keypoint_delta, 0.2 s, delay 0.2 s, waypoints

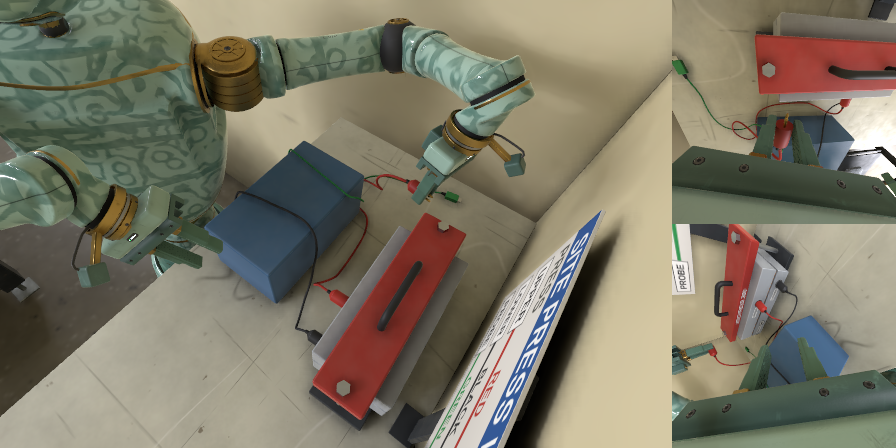R -183 500 268, 64 77 2, -75 62 -23, 38. L 172 508 398, -24 97 -7, -69 -22 -69, 22. Base. Camera 742, 3 84 54, 100 -3 0

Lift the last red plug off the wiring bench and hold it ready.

R533511496528435544560458532 L375504427486490501457486465 B500500499
